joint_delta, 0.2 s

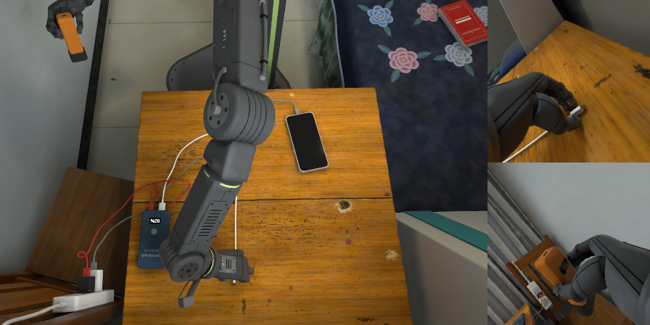R joints -15 15 -16 124 74 -24 19, 413 -18 826, 17 98 -6, 97 -16 20, 29, tips 13 17 104, 19 59 105, 5 59 105, -8 36 47, -18 35 43. L joints 80 63 -129 48 -90 75 -39, 365 672 667, 4 8 -100, 86 -52 0, 17, tips 12 -25 105, 20 -54 105, 5 -55 105, -8 -34 56, -18 -33 51. Torso joints 592. Base. Camera 364 714 1551, -17 -29 -94, -85 53 0

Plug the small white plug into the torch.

R501499500500497499502485t501514497i500495499m500493498r500500500l500500501 L496497501497503496499492t500495500i500504500m500504500r500500500l500500500 B500500500
